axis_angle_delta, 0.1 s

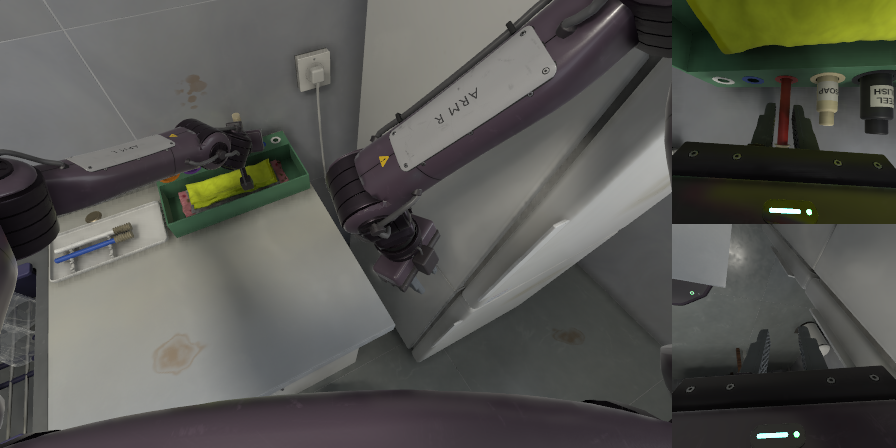R 363 -172 128, -8 -47 -88, 75 -61 26, 32. L 780 205 99, 81 12 -58, -15 99 1, 19. Base. Camera 128 -2 658, 56 -3 -83, -5 -100 0

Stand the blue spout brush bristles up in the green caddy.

right position: 0.0 0.0 0.0
left position: 0.0 0.1 0.1
base: 0.0 0.0 0.0
